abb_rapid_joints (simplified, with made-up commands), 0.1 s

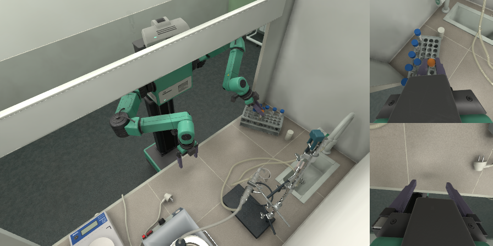R joints 90 52 -82 106 92 -97 54, 483 -199 956, 0 0 -100, 0 -100 0, 80. L joints -37 134 29 127 67 -70 116, 519 283 995, 49 43 -76, 65 -76 0, 20. Torso joints 726. Camera 952 -522 1892, -54 37 -76, 61 79 -5
T_ROB_R: MoveAbsJ [89.6,52.0,-82.5,106.0,91.7,-97.0,54.2], v10, fine, tool0;
T_ROB_R: g_MoveTo 80.0;
T_ROB_L: MoveAbsJ [-36.7,133.7,28.9,127.3,67.1,-70.5,116.4], v10, fine, tool0;
T_ROB_L: g_MoveTo 19.9;
Set_torso [725.8];

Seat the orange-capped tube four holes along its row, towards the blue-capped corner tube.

T_ROB_L: MoveAbsJ [-32.0,133.6,31.6,126.3,73.6,-73.0,111.3], v300, fine, tool0;
T_ROB_L: g_MoveTo 15.9;
